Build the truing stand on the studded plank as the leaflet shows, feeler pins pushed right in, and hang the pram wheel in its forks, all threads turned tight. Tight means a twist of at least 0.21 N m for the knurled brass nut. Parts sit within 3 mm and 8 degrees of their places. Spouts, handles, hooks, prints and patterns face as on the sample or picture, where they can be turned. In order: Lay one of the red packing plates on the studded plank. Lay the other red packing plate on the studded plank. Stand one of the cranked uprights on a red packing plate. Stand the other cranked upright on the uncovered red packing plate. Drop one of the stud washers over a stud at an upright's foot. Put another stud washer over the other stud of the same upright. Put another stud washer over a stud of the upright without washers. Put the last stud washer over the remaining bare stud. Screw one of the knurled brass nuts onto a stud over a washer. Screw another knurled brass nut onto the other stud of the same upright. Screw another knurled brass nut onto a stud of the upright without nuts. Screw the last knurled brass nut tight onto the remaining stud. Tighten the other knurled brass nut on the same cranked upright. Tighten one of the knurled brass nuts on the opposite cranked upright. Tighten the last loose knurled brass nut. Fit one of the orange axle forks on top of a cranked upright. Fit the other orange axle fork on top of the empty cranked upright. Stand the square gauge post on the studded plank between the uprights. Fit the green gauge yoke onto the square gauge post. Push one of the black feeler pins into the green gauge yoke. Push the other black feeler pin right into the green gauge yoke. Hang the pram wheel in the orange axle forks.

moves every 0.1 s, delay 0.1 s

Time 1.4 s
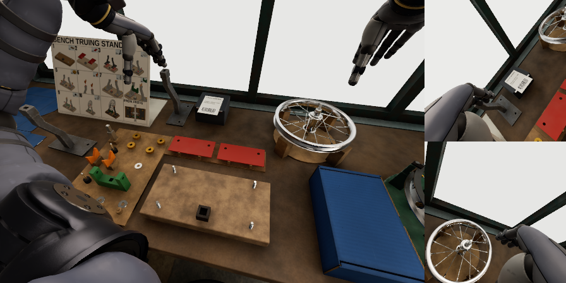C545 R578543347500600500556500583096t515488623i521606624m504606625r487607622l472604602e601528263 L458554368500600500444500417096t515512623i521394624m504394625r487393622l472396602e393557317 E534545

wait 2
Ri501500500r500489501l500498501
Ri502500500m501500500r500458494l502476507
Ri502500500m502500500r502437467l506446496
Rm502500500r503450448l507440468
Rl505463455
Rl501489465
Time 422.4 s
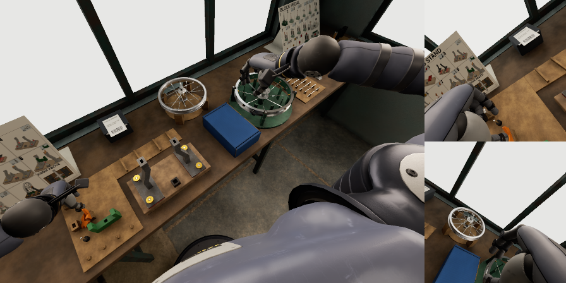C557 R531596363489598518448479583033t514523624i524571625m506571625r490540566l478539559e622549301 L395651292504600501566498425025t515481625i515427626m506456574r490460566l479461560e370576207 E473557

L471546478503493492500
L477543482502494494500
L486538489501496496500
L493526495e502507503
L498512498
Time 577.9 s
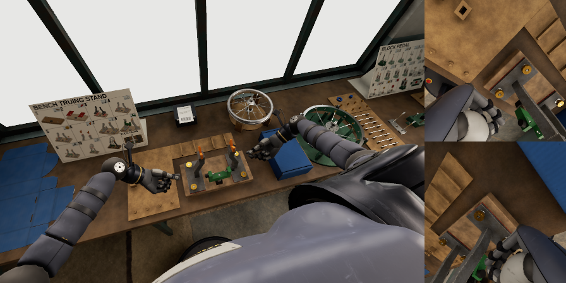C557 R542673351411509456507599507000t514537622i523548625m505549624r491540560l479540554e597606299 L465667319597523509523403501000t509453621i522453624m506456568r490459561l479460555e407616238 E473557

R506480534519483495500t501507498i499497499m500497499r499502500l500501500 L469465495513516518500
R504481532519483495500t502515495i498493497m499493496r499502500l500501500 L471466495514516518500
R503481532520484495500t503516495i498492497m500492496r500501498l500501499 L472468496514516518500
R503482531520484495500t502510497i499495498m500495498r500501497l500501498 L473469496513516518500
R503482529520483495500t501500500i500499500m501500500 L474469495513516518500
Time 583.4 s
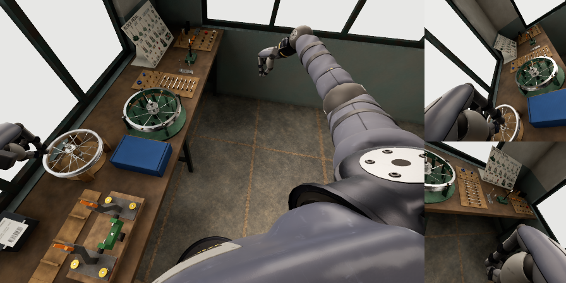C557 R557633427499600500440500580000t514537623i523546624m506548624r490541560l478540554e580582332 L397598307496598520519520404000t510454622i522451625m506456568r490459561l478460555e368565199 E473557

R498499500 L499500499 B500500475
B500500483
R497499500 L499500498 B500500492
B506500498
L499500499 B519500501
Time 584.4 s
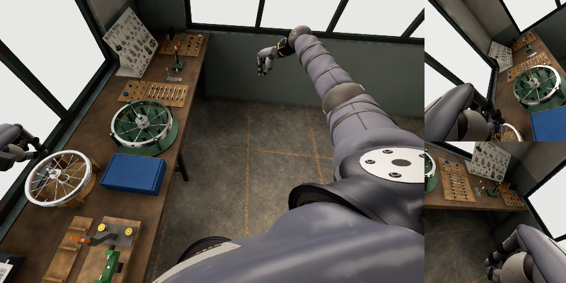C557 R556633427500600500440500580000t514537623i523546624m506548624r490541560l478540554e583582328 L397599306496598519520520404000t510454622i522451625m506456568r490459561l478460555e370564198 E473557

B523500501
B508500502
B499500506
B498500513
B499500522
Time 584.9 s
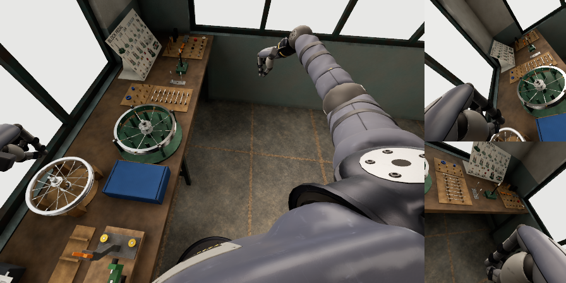C557 R556632428500600500440500580000t514537623i523546624m506548624r490541560l478540554e582582331 L397598307496598520519520404000t510454622i522451625m506456568r490459561l478460555e368564202 E473557

R496502504 B500500530
R495504505 L496503505 B500500537
R497501501 B501500544
R500498497 L500499496 B500500550
B500500556
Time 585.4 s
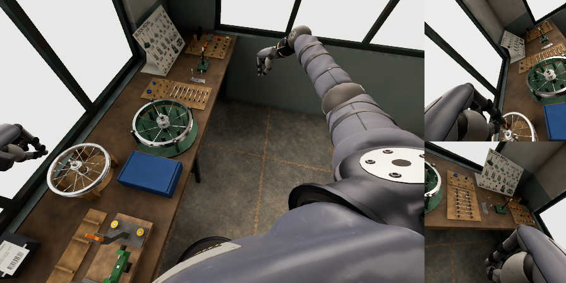C557 R556633427499600500440500580000t514537623i523546624m506548624r490541560l478540554e583582329 L397599306496598519519520404000t510454622i522451625m506456568r490459561l478460555e368564203 E473557

R500498499 B500500562
L499500501500499500500 B500500568
L498501502 B500500572
B500500575
R499499498 B500500579
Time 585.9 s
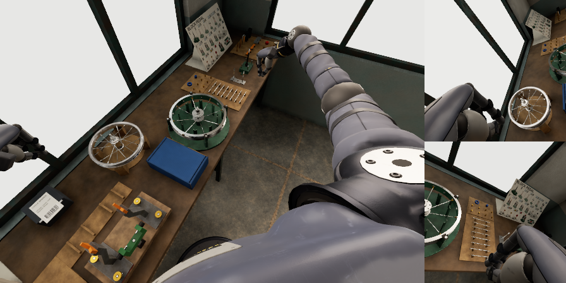C557 R555633428499600500440500580000t514537623i523546624m506548624r490541560l478540554e584582329 L397598306496598519520520404000t510454622i522451625m506456568r490459561l478460555e368564204 E473557

B500500582
B500500584
B500500585
R500500501 B500500586
B500500586
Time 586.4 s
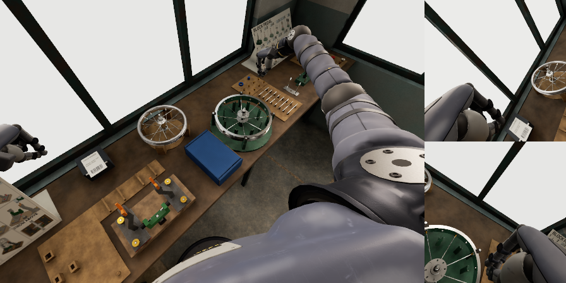C557 R555633428500600500440500580000t514537623i523546624m506548624r490541560l478540554e584582329 L397598306496598520520520404000t510454622i522451625m506456568r490459561l478460555e367564205 E473557

B500500585
Ri500502500 B500500583
B500500580
B500500577
B500500574
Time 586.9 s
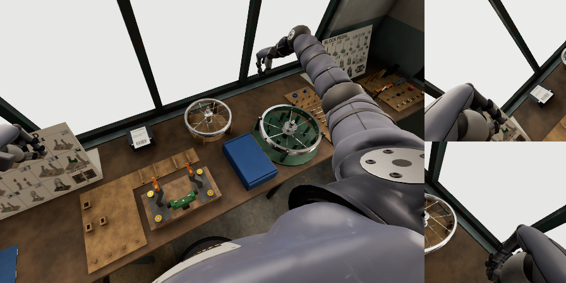C557 R555632428500600500440500580000t514536623i522546624m506548624r490541560l478540554e584582330 L397598306496598520520520404000t510454622i522451625m506456568r490459561l478460555e368564205 E473557

R501500500 B500500570
B500500564
B500500559
R501500499 B500500553
B500500547
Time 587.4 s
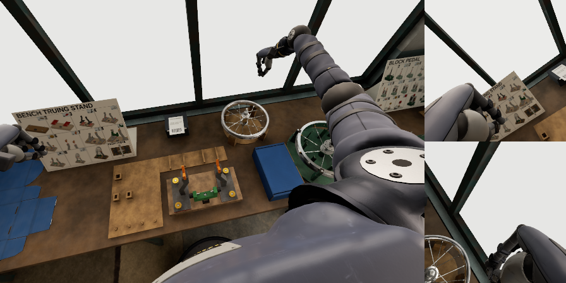C557 R555632428500600500440500580000t514536623i522545624m506548624r490541560l478540554e583582330 L397598306496598520520520404000t510454622i522451625m506456568r490459561l478460555e368564204 E473557

R502500500 B500500539
L502499501 B500500532
R502500500 B500500525
B500500518
R502500499 L501500501500501500500 B500500510
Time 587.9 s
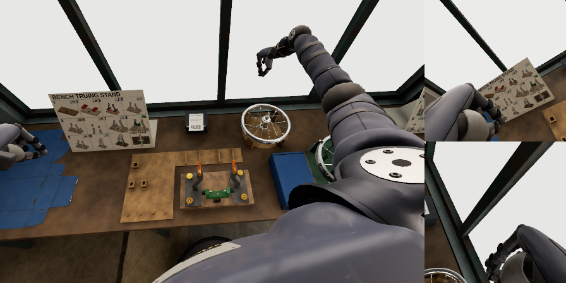C557 R556632428500600500440500580000t514536623i522545624m506548624r490541560l478540554e582582331 L397598306496598520520520404000t510454622i522451625m506456568r490459561l478460555e368565202 E473557

hold
R501500500
hold
hold
hold
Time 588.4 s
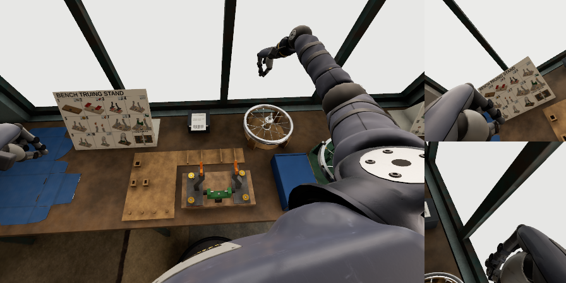C557 R556633428500600500440500580000t514536623i522545624m506548624r490541560l478540554e581582331 L397598307496598520519520404000t510454622i522451625m506456568r490459561l478460555e368565201 E473557

hold
R500501500 L500501500
R500505500e500505500 L500505500e500505500
R500511500e501512500 L500512500e500512500
R501518500e501519500 L500518500e500519500
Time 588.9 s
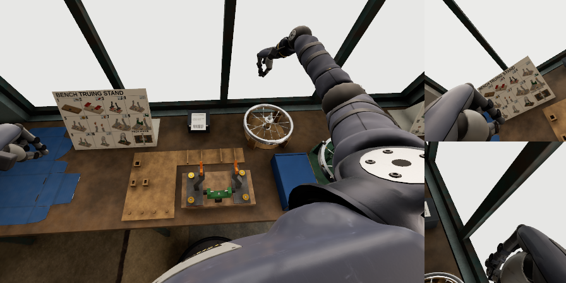C557 R556633428499600500440500580000t514536623i522545624m506548624r490541560l478540554e581581332 L397599307496598520519520404000t510454622i522451625m506456568r490459561l478460555e368564201 E473557

R500523500e500522500 L500522500e500522500
R500527500e498524500 L500527500e500524499
R500527500e498524500 L500527500e500523499
R500525500e499523500 L500525500t502499500e500523500
R500522500e500522500 L500522500e500522500
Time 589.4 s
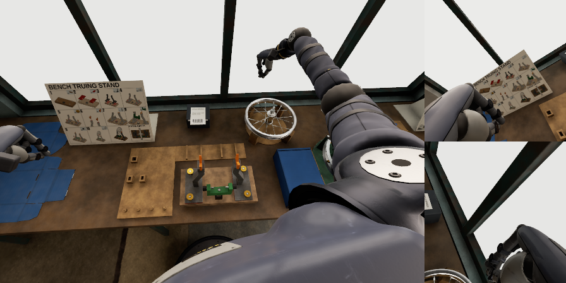C557 R556634428499600500440500580000t514536623i522545624m506548624r490541560l478540554e581581331 L397600307496598520519520404000t510454622i522451625m506456568r490459561l478460555e368564201 E473557

R500521500e501522500 L500521499e500522500
R500522500e500523500 L500522499e500523500
R500521500e500523500 L500522500e500523500
R500522499e500522500 L500522500e500523500
R500520499e501520500 L500520500e500521500
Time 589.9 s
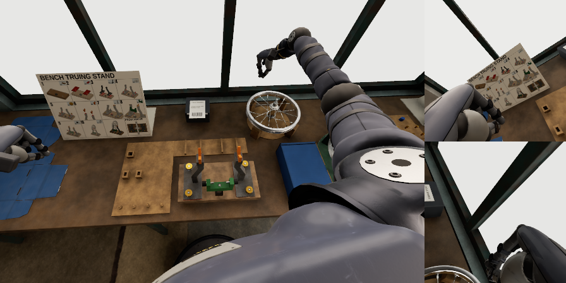C557 R556634428499600500440500580000t514536623i522545624m506548624r490541560l478540554e580581332 L397600307496598520519520404000t510454622i522451625m506456568r490459561l478460555e368564201 E473557

R501520500e500520500 L500520500e500520500
R501520500e500521500 L500520500e500520500
R500520500e500521500 L500520500e500520500
R499518500e501520500 L500517500e500520500
R500512500e502517500 L500512500e500517501
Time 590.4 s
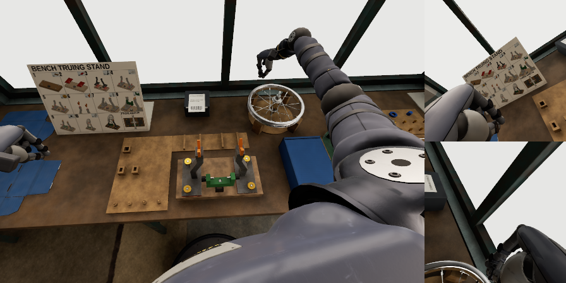C557 R556634428500600500440500580000t514536623i522545624m506548624r490541560l478540554e581581331 L397600307496598520519520404000t510454622i522451625m506456568r490459561l478460555e368564201 E473557

R500505500e502509500 L500506500e500510500
hold
R500500499
hold
R500501500
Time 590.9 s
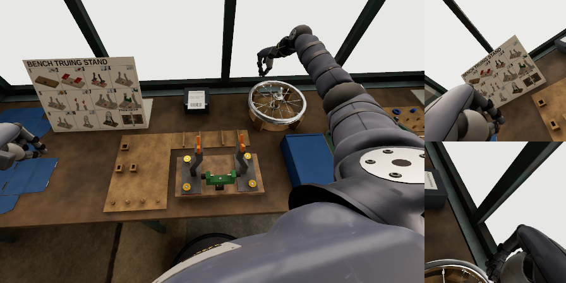C557 R556632428500600500440500580000t514536623i522545624m506548624r490541560l478540554e581582332 L397598307496598520519520404000t510454622i522451625m506456568r490459561l478460555e368565201 E473557

Ri502505502
R500504499t501499501i502507502m501505501r500500501l501500501 L500501498
R500509497t501492501i502515502m501514501r500499503l501499502 L499503496501499500500
R500513497t501486501i502521501m501522501r500499505l501498503
R500513499t500487500i501519499m500519500r500499505l500498503
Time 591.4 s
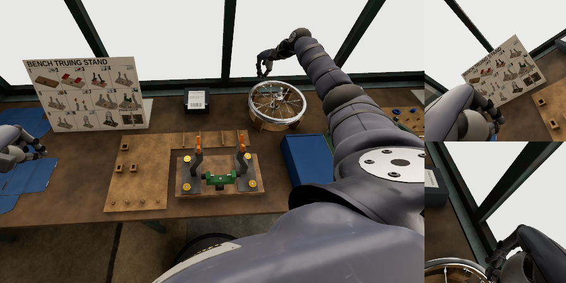C557 R556635427500600500440500580009t515532624i524555627m507557625r490541562l479539556e581583331 L397599306496598520520521404000t510454622i522451625m506456568r490459561l478460555e368564200 E473557

R500509500i499514499r500500502l500500502 L500500500
Ri499506499r500500501
R500501500m500501500l500501501
hold
Rl500500501
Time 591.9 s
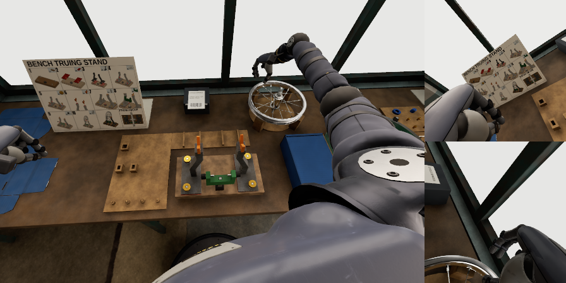C557 R556638427500600500440500580036t515522624i524572625m506573625r490540566l479539559e580584331 L397599306496598520520521404000t510454622i522451625m506456568r490459561l478460555e368564200 E473557

R499508501
R498518502500499499500
R497524501
R499523501
R500519500
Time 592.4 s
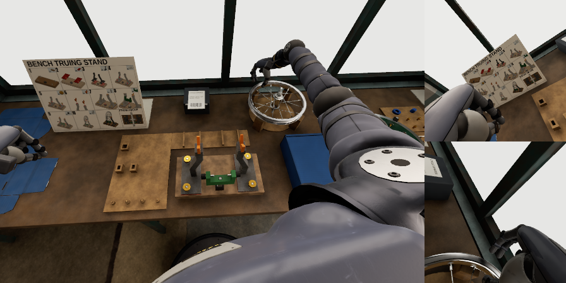C557 R555646427500600500440500580036t515521624i524572625m506573625r490540566l479539559e577585332 L397599306496598520520521404000t510454622i522451625m506456568r490459561l478460555e368564200 E473557

R500512500
R500506500
hold
hold
Rt500502500i500499500m500498500
Rt500504500i500496500m500495500
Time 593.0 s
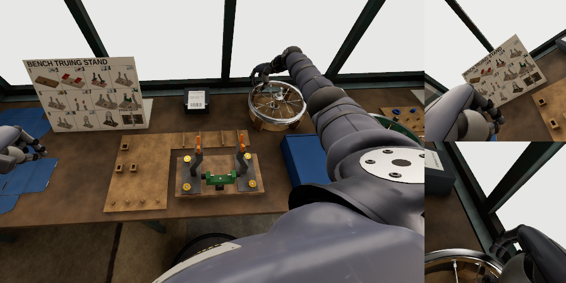C557 R555650427500600500440500580036t515521624i524572625m506572625r490540566l479539559e573586333 L397599306496598520520521404000t510454622i522451625m506456568r490459561l478460555e368564200 E473557

Rm500495500
Rt500503500i500496500m500495500
Rt500503500i500496500m500495500
Rt500503500i500496500m500495500
Rt500503500i500496500m500495500
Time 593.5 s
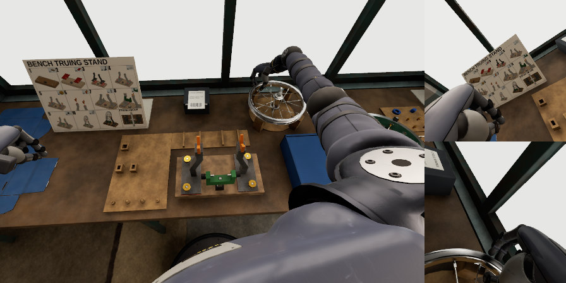C557 R555650427500600500440500580024t515526624i524566625m506565625r490540566l479539559e573586333 L397599306496598520520521404000t510454622i522451625m506456568r490459561l478460555e368564200 E473557

Rt500503500i500496500m500495500
Rt500503500i500496500m500495500
Rt500504500i500496500m500495500
Rt500504500i500496500m500495500
Rt500504500i500496500m500499499
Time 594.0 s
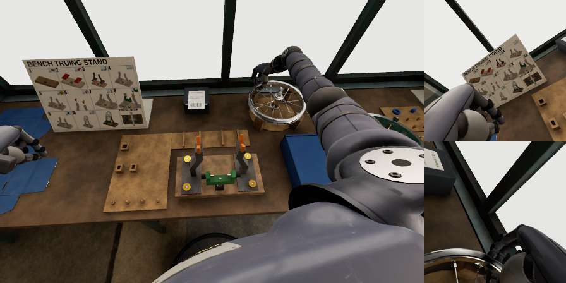C557 R555650427500600500440500580013t515531624i524560625m506558626r490540566l479539559e573586333 L397599306496598520520521404000t510454622i522451625m506456568r490459561l478460555e368564200 E473557

Rt500504500i500496500m500500499
Rt500499500i500496500
Rt500502500i500499500m500498500
Rt501510497i499496498m499494498r500500499l500501499
Rt502517494i498493497m499491496r500500497l501500497
Rt502519493i498491496m499490495l501501497
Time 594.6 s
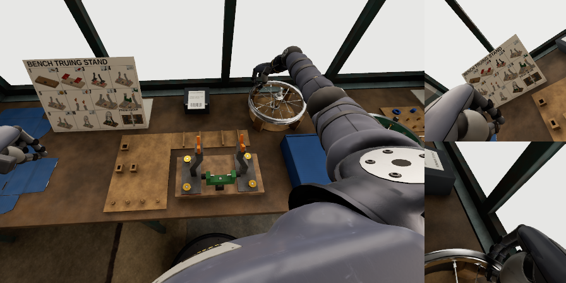C557 R556650427500600500440500580007t515534624i524557625m506557625r490540565l478539559e573586333 L397599306496598520520521404000t510454622i522451625m506456568r490459561l478460555e368564200 E473557

Rt502519493i498490496r500500497
Rr500500497l501500498
Ri498491497l500500498
Rr500500497l500500498
hold
Rr500501497l500501498
hold
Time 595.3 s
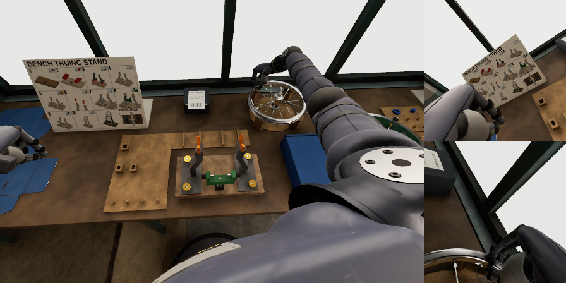C557 R555650427500600500440500580006t515535624i524556625m506556625r491540559l479540554e573586333 L397599306496598520520521404000t510454622i522451625m506456568r490459561l478460555e368564200 E473557

hold
Rt501518493r499501499l500501498
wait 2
R501491499503501503500m500490495r500501499
R503482498507501506500
R504476496509501507500
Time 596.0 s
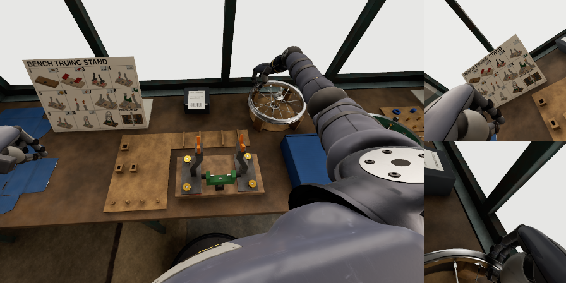C557 R556649427499600501440498580006t515535624i524556625m506556625r490542557l478542551e575587331 L397599306496598520520521404000t510454622i522451625m506456568r490459561l478460555e368564200 E473557

R505474494510500508500
R505471492511500508500
R506471491511500509500
R507471489512500509500
R510470488512500510500
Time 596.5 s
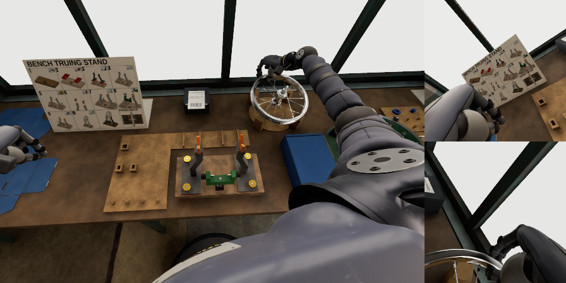C557 R557636425485597520443475578006t515535624i524556625m507556625r490542556l478542551e592591320 L397599306496598520520521404000t510454622i522451625m506456568r490459561l478460555e368564200 E473557

R511470486513500510500
R512470484513500510500
R513471482513500511500
R514471481514499511500e513512470
R515473480514499511500
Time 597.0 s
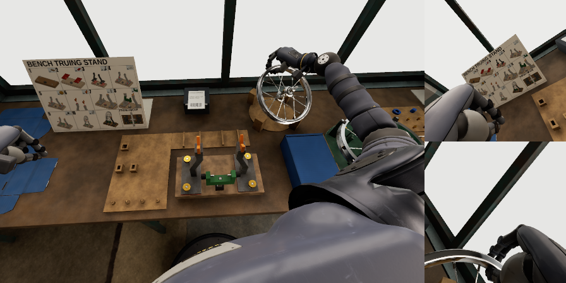C557 R563619418468585542450447569006t515535624i524556625m507556625r490542556l478542551e604594305 L397599306496598520520521404000t510454622i522451625m506456568r490459561l478460555e368564200 E473557

R517473478514500511500
R518475477514500511500
R518476476515500511500
R519478475515500511500
R519480474514500511500
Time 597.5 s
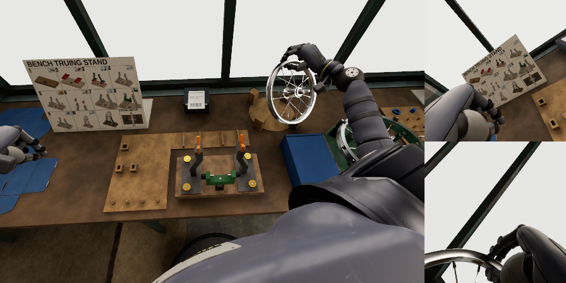C557 R571605407454563562463422551006t515535624i524556625m507556625r490542556l478542551e603606289 L397599306496598520520521404000t510454622i522451625m506456568r490459561l478460555e368564200 E473557

R519482474514500511500
R519484474514499511500e481519485
R518486474513499510500e482515488
R517487475513499510500e482513491
R516488476512499510500
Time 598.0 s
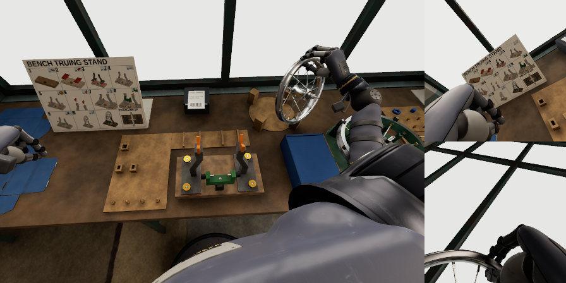C557 R582595394445536575479407529006t515534624i524555625m507555625r490542556l478542551e593617279 L397599306496598520520521404000t510454622i522451625m506456568r490459561l478460555e368564200 E473557

R516490477512499509500i499494498m499493497
R515492478511499509500
R514493479510500508500t502522492i499497498
R513494481509500507500t503523492i499496498
R511494484508499506500
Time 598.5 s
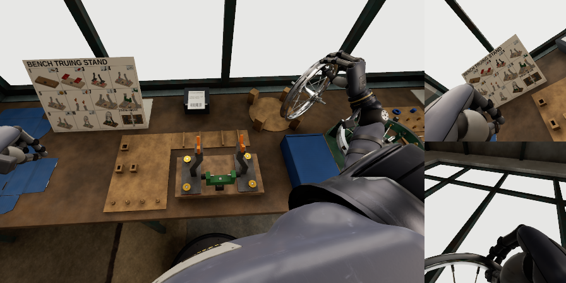C557 R590590382441510580495400509006t514533624i523554625m506554624r490542556l478542551e585623276 L397599306496598520520521404000t510454622i522451625m506456568r490459561l478460555e368564200 E473557

R506488490505499504500
R501482496t502520493i499494498e504499499
R499486500e506498499
R499494500
R500498499
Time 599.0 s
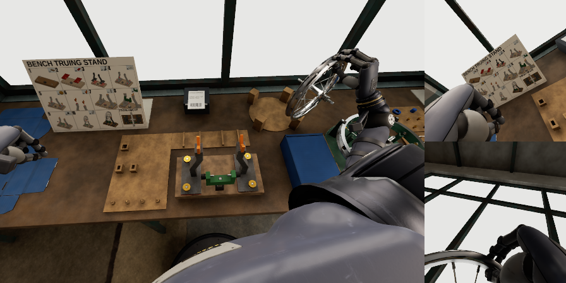C557 R594584377440500580501400501006t515534624i524555625m506555625r490542556l478542551e584623276 L397599306496598520520521404000t510454622i522451625m506456568r490459561l478460555e368564200 E473557

hold
hold
hold
hold
R499499499
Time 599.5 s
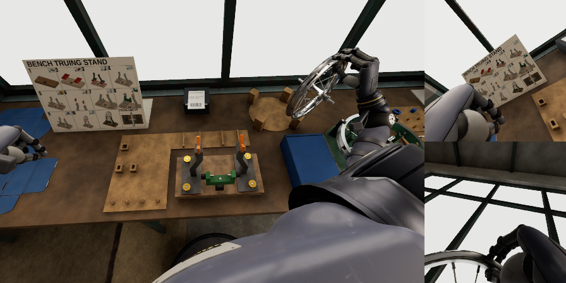C557 R594583377440500580501400501006t515533624i524555625m506555625r490542556l478542551e584623276 L397599306496598520520521404000t510454622i522451625m506456568r490459561l478460555e368564200 E473557

hold
hold
hold
R500485499500499500500
R500470499500498500500
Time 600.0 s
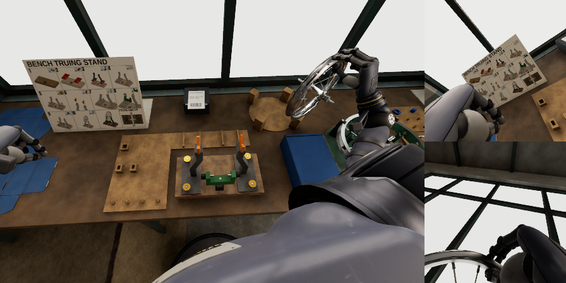C557 R593584377440500580501400501006t515533624i524555625m506555625r490542556l478542551e584623276 L397599306496598520520521404000t510454622i522451625m506456568r490459561l478460555e368564200 E473557

R501459499501496500500
R501456500501495500500e520487508
R500453500500495500500e523484509
R499454499500494500500e522483509
R497454497501493500500e515486514
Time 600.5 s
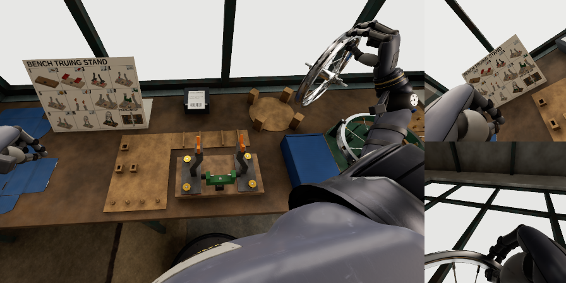C557 R593564377434500575501400501006t515533624i524555625m506555625r490542556l478542551e592618279 L397599306496598520520521404000t510454622i522451625m506456568r490459561l478460555e368564200 E473557

R493455494501493500500t501521492i499495498e509488517
R486459490500493500500
R479464486500492501500
R473471481500491501500
R468478478501491500500
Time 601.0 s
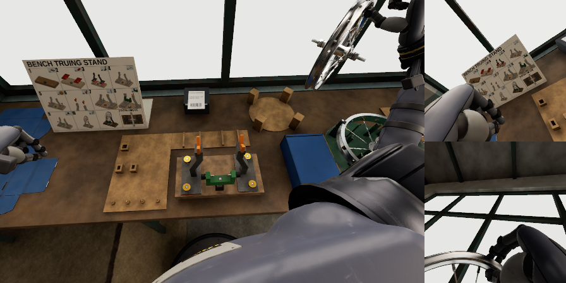C557 R588543373425500566500400501006t514534624i524555625m506555625r490542556l478542551e599611285 L397599306496598520520521404000t510454622i522451625m506456568r490459561l478460555e368564200 E473557

R465487477501491500500e500503492
R464493477500491500500
R463497476500490500500
R463498475501490500500
R463499476501490500500e493508492
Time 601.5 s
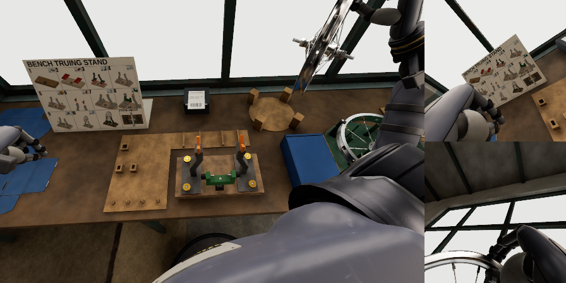C557 R569536361415500552500400501006t514534624i524555625m506555625r490542556l478542551e598613282 L397599306496598520520521404000t510454622i522451625m506456568r490459561l478460555e368564200 E473557

R463499476500490500500e495506492
R464499476500490500500e495506493
R464499476500490500500e494506495
R463499476500490500500e494505496
R463499476500490500500e494505497
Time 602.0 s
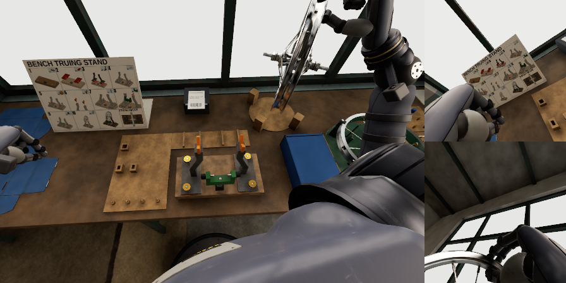C557 R549536348407500536500400500006t514534624i524555625m506555625r490542556l478542551e594617278 L397599306496598520520521404000t510454622i522451625m506456568r490459561l478460555e368564200 E473557

R463499476501491500500e494504498
R463499476501491500500e495504500
R463500476500491500500e494504500
R464502476500491500500t503521493m499491496e493504500
R465507477501491500500e491506497
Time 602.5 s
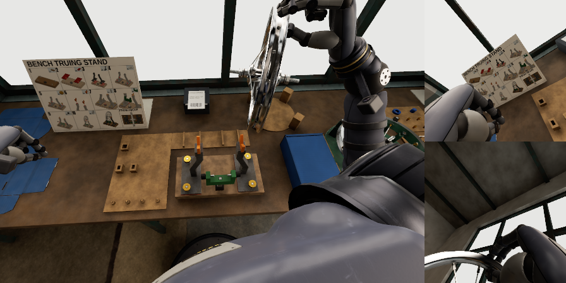C557 R529536335402500519500400500006t514534624i524555625m506555625r490542556l478542551e591619277 L397599306496598520520521404000t510454622i522451625m506456568r490459561l478460555e368564200 E473557

R466514478500492500500e488509493
R470523481500492500500e484512486
R476530484500493500500e481513480
R483537489500493500500e481512475
R489541493500494499500e483509475
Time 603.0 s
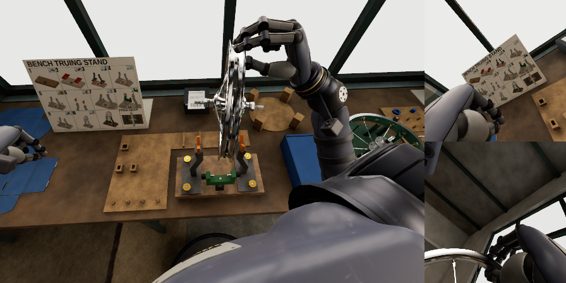C557 R512546323400499505501400500006t515533624i524555625m506554625r490542556l478542551e583624271 L397599306496598520520521404000t510454622i522451625m506456568r490459561l478460555e368564200 E473557

R494543497501494499500e486506477
R498543499501495500500e489504481
R500539500500496500500
R500532500
R500519500t501521492i498495499m500493496
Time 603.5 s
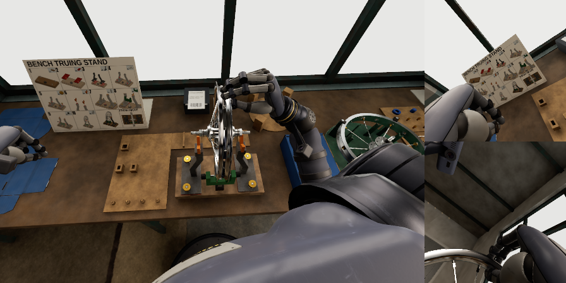C557 R509568321400499495501400499006t515534624i524555625m506554625r490542556l478542551e576628259 L397599306496598520520521404000t510454622i522451625m506456568r490459561l478460555e368564200 E473557

hold
hold
hold
hold
L513499500500502501500
